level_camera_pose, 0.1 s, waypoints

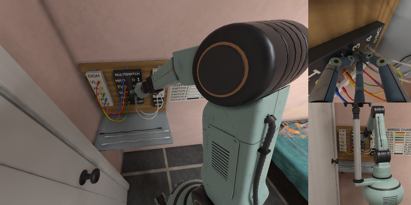R -121 427 547, -50 64 58, -32 49 -81, 8, tips 0 -12 146, 11 5 146, -11 6 146. Base. Head -25 43. Camera 1544, 0 69 73, 100 0 0
R470607387450564558468549419008t500500500i500500500m500500500 B500500500 E500500

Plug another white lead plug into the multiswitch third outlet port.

R470607386450564558468549419014t500497501i503505502m497502501 E501500
